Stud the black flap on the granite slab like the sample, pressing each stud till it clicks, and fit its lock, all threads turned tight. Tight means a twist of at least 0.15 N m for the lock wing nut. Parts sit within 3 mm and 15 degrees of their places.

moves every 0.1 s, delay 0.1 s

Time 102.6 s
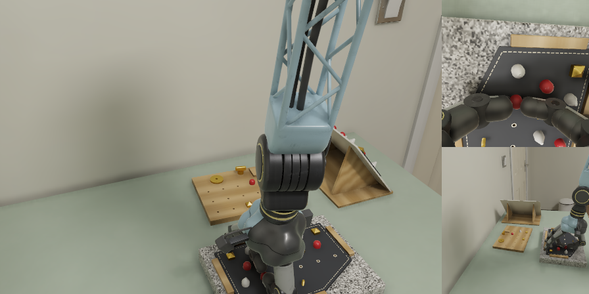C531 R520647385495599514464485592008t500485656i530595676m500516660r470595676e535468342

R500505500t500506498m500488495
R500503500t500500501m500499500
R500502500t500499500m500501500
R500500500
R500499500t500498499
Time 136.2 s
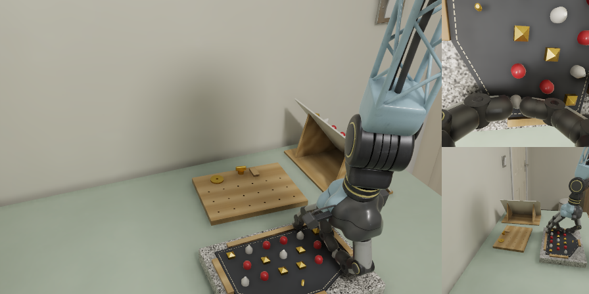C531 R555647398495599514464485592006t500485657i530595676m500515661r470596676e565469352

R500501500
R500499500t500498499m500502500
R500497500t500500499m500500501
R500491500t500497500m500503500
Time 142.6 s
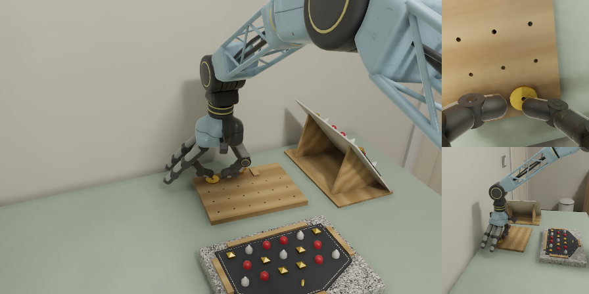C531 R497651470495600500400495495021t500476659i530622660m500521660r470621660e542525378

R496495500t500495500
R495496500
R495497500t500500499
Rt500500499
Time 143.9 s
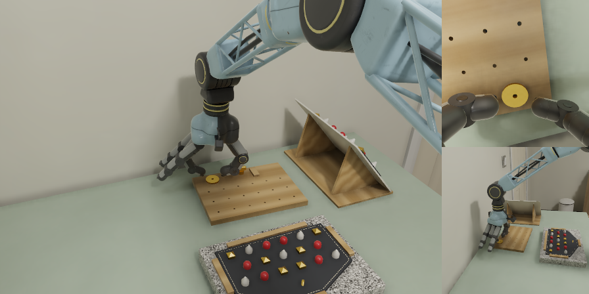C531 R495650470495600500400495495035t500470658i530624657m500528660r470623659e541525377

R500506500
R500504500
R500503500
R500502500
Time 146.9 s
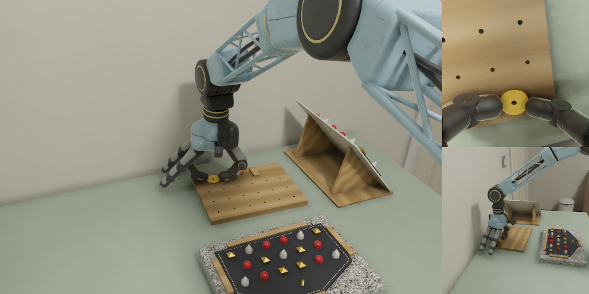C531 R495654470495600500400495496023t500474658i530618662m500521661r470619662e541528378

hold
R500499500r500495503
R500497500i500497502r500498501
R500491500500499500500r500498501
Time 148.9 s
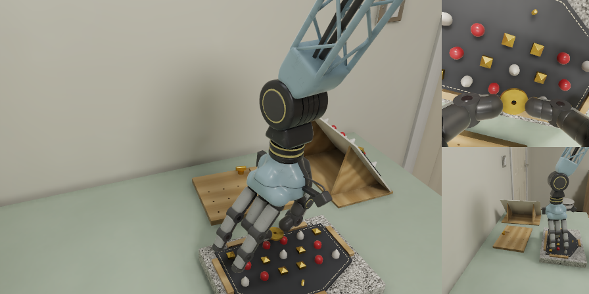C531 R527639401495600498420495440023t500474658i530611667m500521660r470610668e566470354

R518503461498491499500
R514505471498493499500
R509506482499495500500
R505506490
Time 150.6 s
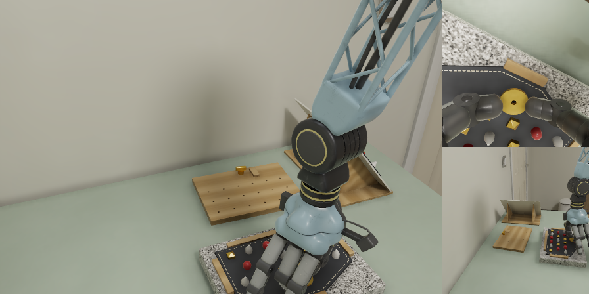C531 R536645381496600496431494428023t500474658i530611667m500521660r470610668e568468352

R500498500
hold
hold
hold
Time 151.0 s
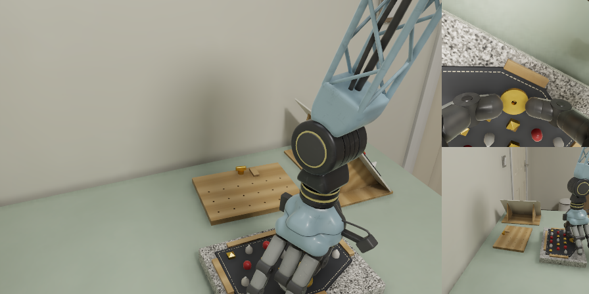C531 R536645381496600496431494428023t500474658i530611667m500521660r470610668e568468352

hold
hold
hold
hold
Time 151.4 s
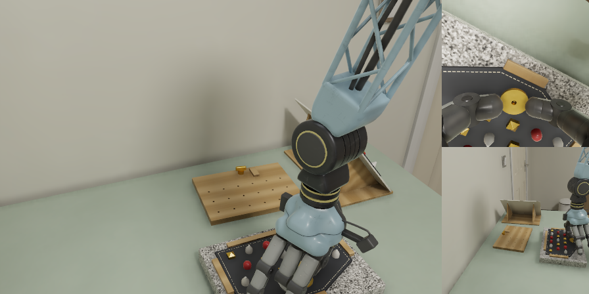C531 R536645381496600496431494428023t500474658i530611667m500521660r470610668e568468352

hold
R500500499
R500501499
R500502500
R500503500
R500504500
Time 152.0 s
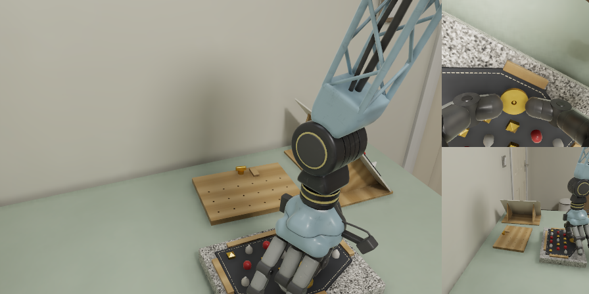C531 R536645381496600496431494428023t500474658i530611667m500521660r470610668e568468352

R500505500
R500505500
R500503500
hold
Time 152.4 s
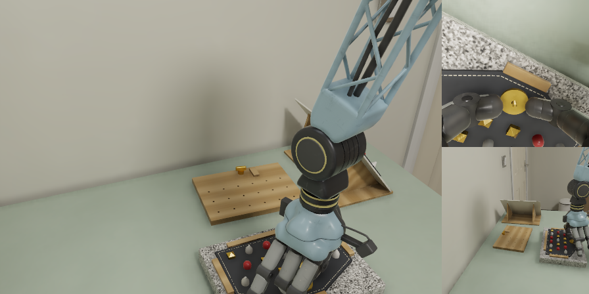C531 R537647381496600496431494428023t500474658i530611667m500521660r470610668e567470353

hold
Rt500501499m500498499
Rt500500499m500499500
Rt500499500m500501500
Rt500499500
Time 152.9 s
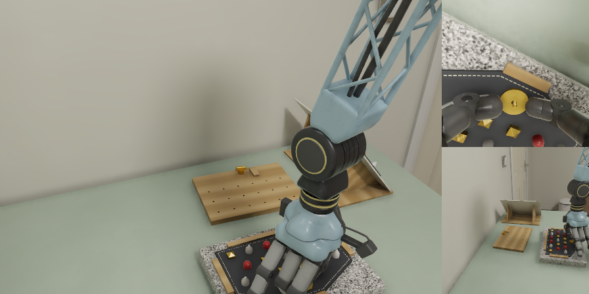C531 R537647381496600496431494428024t500474658i530611667m500521660r470610668e567470353

R500500500t500498500m500502500
Rt500496500i500506496m500505500r500506496
Ri500509493m500505500r500510493
hold
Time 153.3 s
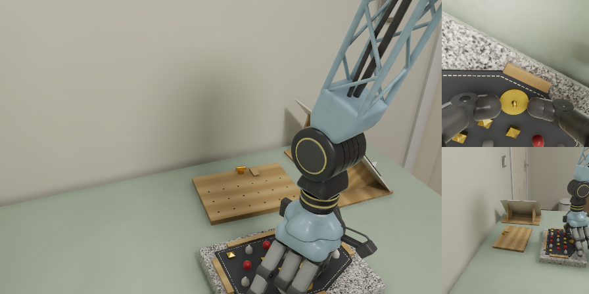C531 R537647381496600496431494428029t500472658i530615665m500524660r470613666e567470353

Rt500498500
Rt500499500
R500499500
R500496500t500501500i500501499r500501499
R500490499i500502498r500503498
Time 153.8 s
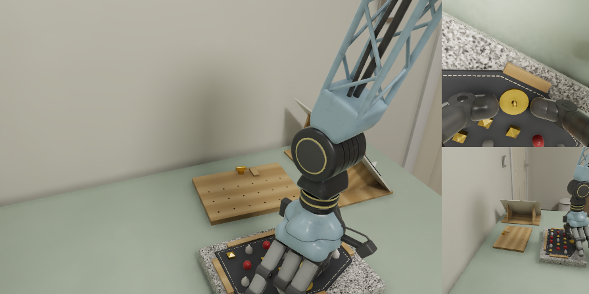C531 R537647381496600496431494428034t500470658i530620661m500527661r470620661e567470353

R500482499i500503497r500503497
R500477500i500503497r500503497
R500476500
R500482500i500502499
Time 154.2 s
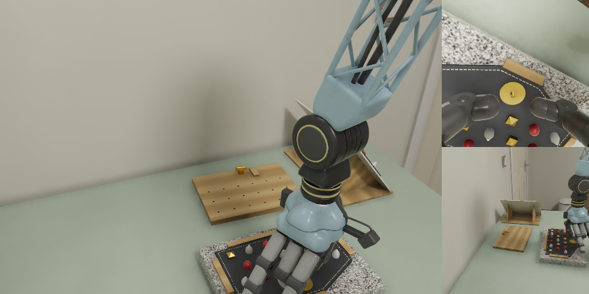C531 R537641381496600496431494428033t500471658i530623658m500527661r470623658e570465349

R500491500
Rr500501500
hold
hold
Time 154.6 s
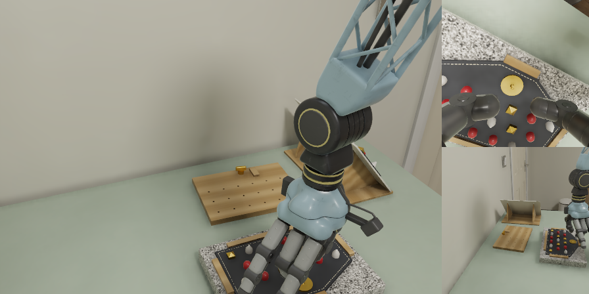C531 R536636381496600496431494428033t500471658i530625656m500527661r470625657e572462346

Rt500498503m500503502
Rt500488512m500516512
Rt500462521m500539519
Rt500446516m500549515
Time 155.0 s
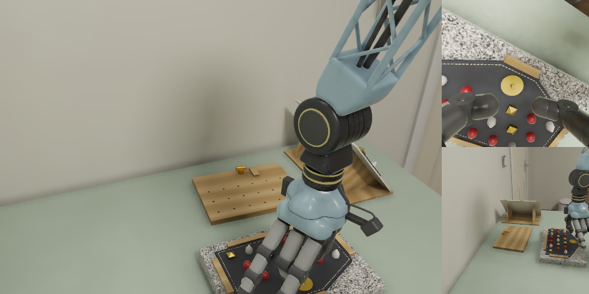C531 R536636381496600496431494428040t500468662i530625657m500531665r470625657e572462346

Rt500452507m500542506
Rt500470499
Rt500485497m500514498
hold
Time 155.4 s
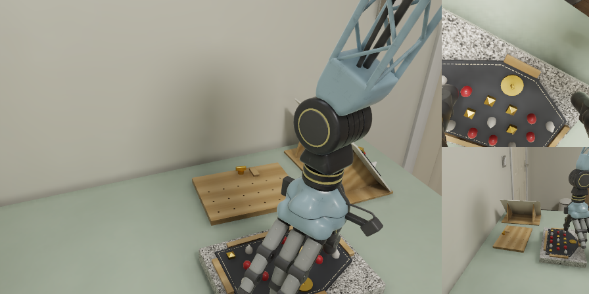C531 R536636381496600496431494428147t500413678i530625657m500583680r470625657e572462346

hold
R498499508500497500500t500502500m500496500
R496499516500495500500t500507500m500491500
R494500523500494499500t500509500m500489500
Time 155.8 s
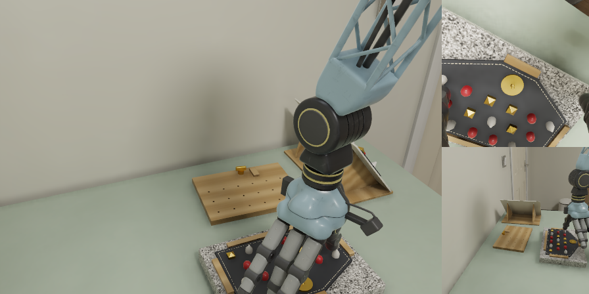C531 R536636382496600496432494427152t500408676i530625657m500589678r470625657e572463346

R494501525500493499500t500510499m500490499
R493500527500493500500t500509499m500490500
R493500527500493500500t500508499m500490500
R494500527501493500500t500507500m500489500
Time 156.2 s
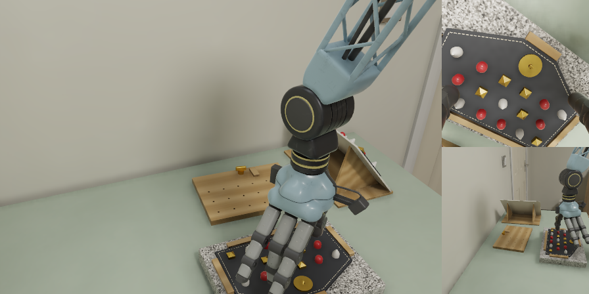C531 R534636392497600495439494421132t500420676i530625657m500575678r470625657e574467351

R493500527501493500500t500507500m500489500
R493500527500493500500t500507500m500489500
R493500527500492500500t500508500m500489500
R493500527501492500500t500508500m500489500
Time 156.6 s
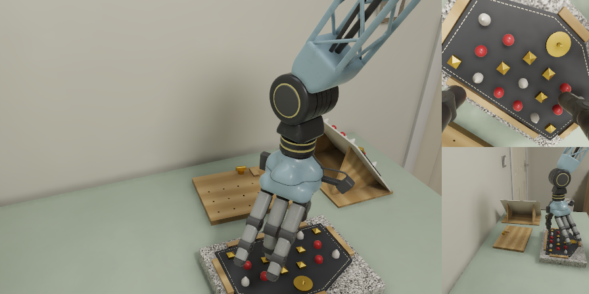C531 R531636403498600495448494415110t500428676i530625657m500562678r470625657e575472356

R493499527501493500500t500508500m500488500
R494500527500493500500t500509500m500488500
R494500527500493500500t500509500m500488500
R493500527501493500500t500510500m500488500
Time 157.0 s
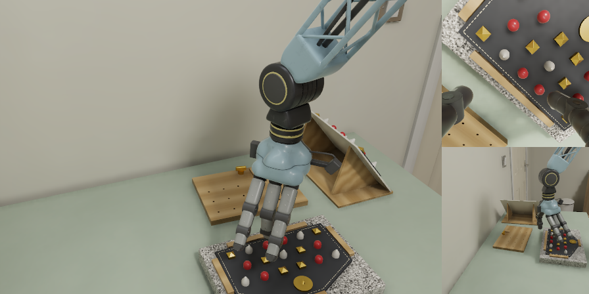C531 R528636415498600495458494410088t500437676i530625657m500548678r470625657e576478360

R493500527501493500500t500510500m500488500
R493500527501492500500t500509500m500488500
R494500528501492500500t500509500m500488500
R493500527501493500500t500510500m500489500
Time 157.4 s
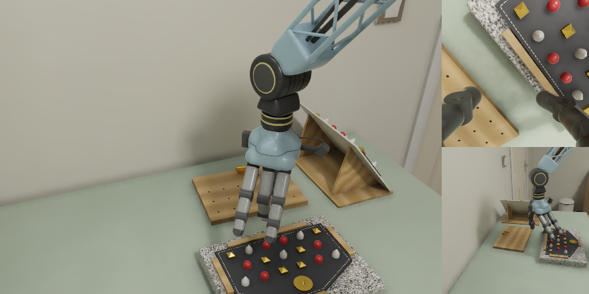C531 R525636426499600495468495405063t500447677i530625657m500534678r470625657e576485365

R493500526500493500500t500511500m500494500
R493500527500493500500t500512500m500494500
R493500527501493500500t500512499m500496500
R493500527501493500500t500513499
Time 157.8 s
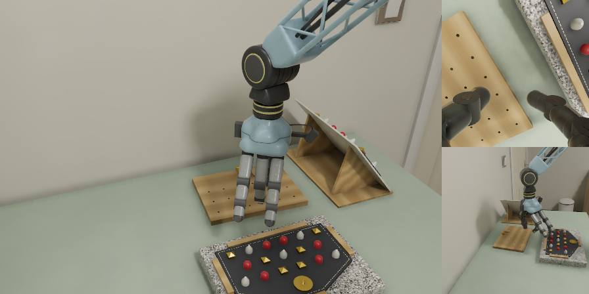C531 R523636438499600494478494403042t500459677i530625657m500524678r470625657e576493370

R493500527501492500500t500513500
R493500527501492500500t500505500m500498500
R493500527501493500500t500502499i500498502m500495498r500498502
R493500527501493500500t500502500i500499500m500500499r500499500
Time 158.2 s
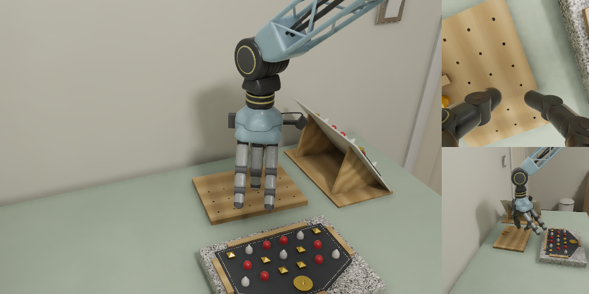C531 R520636449500600495489495401026t500472676i530625657m500521678r470625657e574501374

R493500527501493500500t500505500m500501500
R493500527501493500500t500503500m500498500
R493500527501493500500t500502499i500499500r500499500
R493500527501492500500t500501500i500505495m500501501r500505495
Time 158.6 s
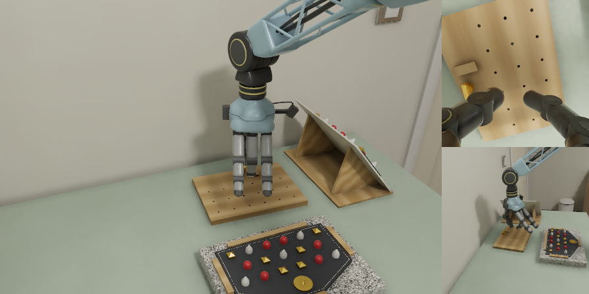C531 R517636460500600495500495400021t500475676i530619662m500519678r470620662e570510378

R493502527501492500500t500502500m500503501
R493503527501493500500
R493504525501494500500
R495505518501495500500
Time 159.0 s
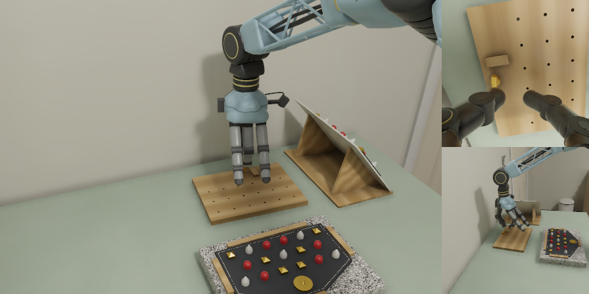C531 R514637472501600495511495401020t500476676i530618662m500520678r470619662e565523381

R498506511501496500500
hold
hold
R500500500
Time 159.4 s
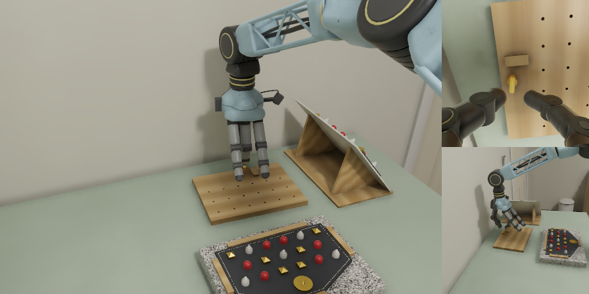C531 R513639477501600495517495401020t500477676i530619662m500520678r470619662e561530383

R500500500500500500500
hold
hold
hold
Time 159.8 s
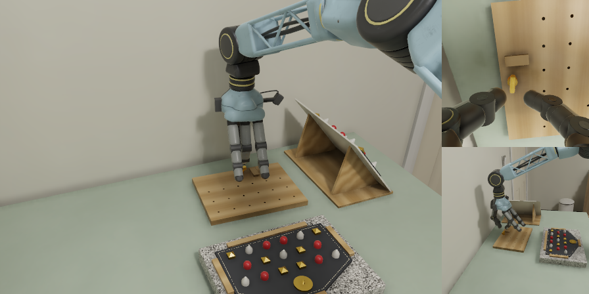C531 R513639477501600496517496401020t500477676i530619662m500520678r470619662e561530383

hold
R500499501
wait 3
R500506500
R501513501
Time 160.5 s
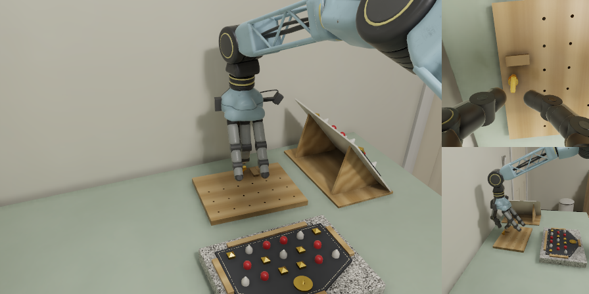C531 R513638478501600496517496401020t500477676i530619662m500520678r470619662e561531383

R501518501500501500500
R501518501
R501515500
R500510500
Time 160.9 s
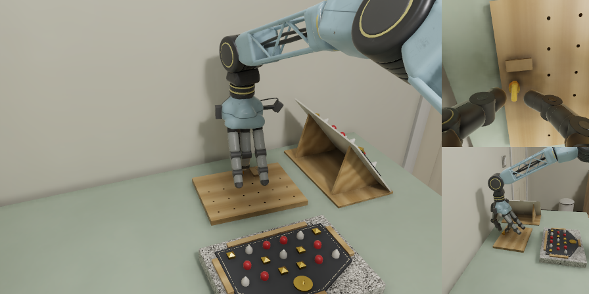C531 R513645478501600496516495401020t500477676i530619662m500520678r470619662e560535384

R500504500
R500501500500501500500
hold
Rt500501500m500498500
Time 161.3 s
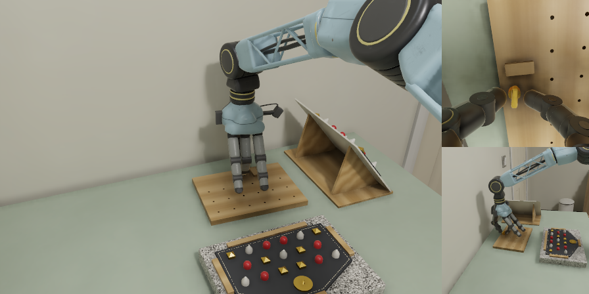C531 R513647478501600496515495401020t500477676i530619662m500520678r470619662e560537384

Rt500504500m500495500
Rm500495500
Rt500504500m500494500
Rt500504500m500494500
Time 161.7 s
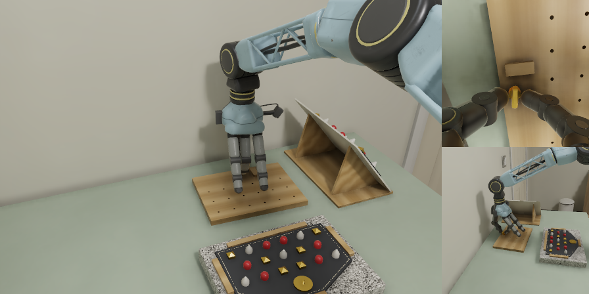C531 R513648478501600495515495401013t500480676i530619662m500516678r470619662e560537384

Rt500504500m500494500
Rt500504500m500494499
Rt500501500m500499499
Rt500502499i500505496m500495498r500505496
Rt500504498i500501499m500492496r500501499
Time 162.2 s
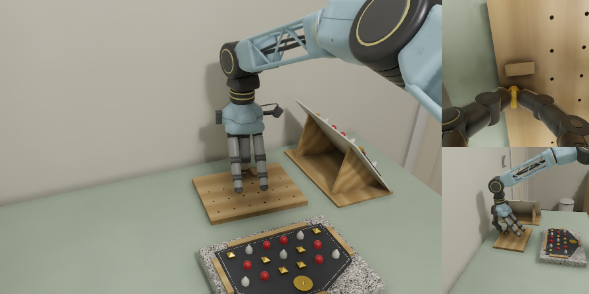C531 R513648478501600495515495401005t500483676i530619662m500512679r470619662e560537384

Ri500497502r500497502
Ri500494505m500492497r500494505
Ri500496503r500495503
Ri500498501r500498501
